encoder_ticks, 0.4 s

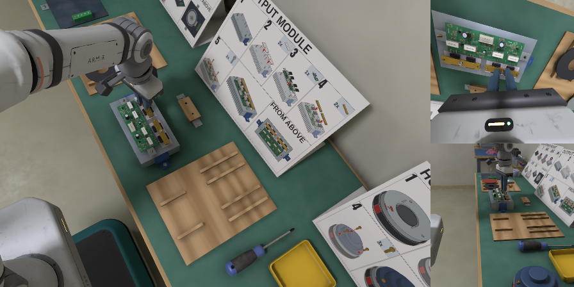R joints -32 23 102 0 55 13, 499 270 917, 1 0 -100, -32 95 0, 13. Torso joints 395. Camera 389 -139 1581, 29 29 -91, 85 -51 11
1688,2304,3211,2048,2673,2193,13,395

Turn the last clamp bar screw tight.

1688,2303,3213,2047,2669,1583,13,395
